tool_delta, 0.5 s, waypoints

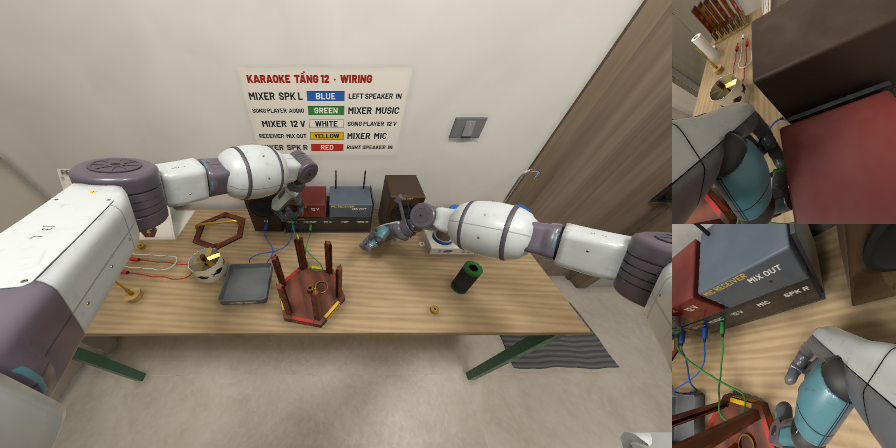R 92 640 513, -82 40 -42, 0 71 70, 15, tips 24 33 133, 26 83 135, 9 54 93. L -174 628 663, 24 97 8, 94 -25 23, 0, tips 22 -43 132, 27 -69 135, 9 -56 79. Base. Head 0 45. Camera 743, 0 71 71, 100 0 0

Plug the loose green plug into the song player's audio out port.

R500500499500500500499t500500500i500500500m500500500 L499500500500500500514t501511500i498486499m500501506 B500500500 E500500
